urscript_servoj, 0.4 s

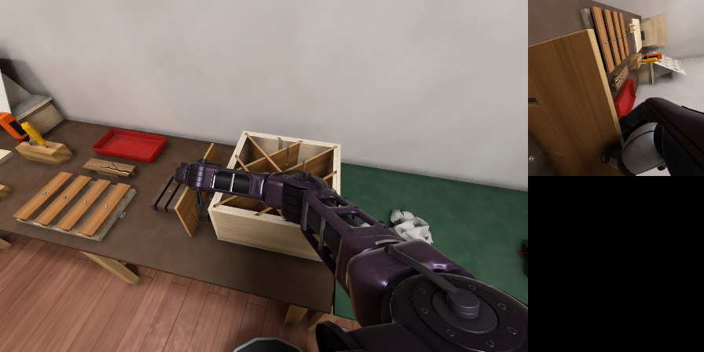R joints 56 14 -74 64 20 -43 1, 655 -19 172, 48 -36 -80, 60 80 0, 3, tips 13 31 104, 20 46 106, 5 46 105, -8 33 50, -18 33 45. Torso joints 826. Base. Head -24 49. Camera 122 -32 746, 60 -27 -76, -41 -91 0
servoj([0.9827, 0.2522, -1.2889, 1.1241, 0.3478, -0.7517, 0.0197])
rq_move(247)
set_thumb([0.013, 0.031, 0.104])
set_index([0.020, 0.046, 0.106])
set_middle([0.005, 0.046, 0.105])
set_ring([-0.008, 0.033, 0.050])
set_little([-0.018, 0.033, 0.045])
set_torso([0.826])
set_base([0.000, 0.000, 0.0000])
set_head([-0.4188, 0.8557])

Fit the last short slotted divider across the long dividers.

servoj([0.9875, 0.2605, -1.2867, 1.1499, 0.3467, -0.7714, 0.0223])
rq_move(255)
set_thumb([0.017, 0.066, 0.084])
set_index([0.015, 0.025, 0.095])
set_middle([0.004, 0.030, 0.095])
set_ring([-0.008, 0.034, 0.048])
set_little([-0.017, 0.031, 0.046])
set_base([0.000, 0.000, 0.0002])
set_head([-0.4170, 0.8551])
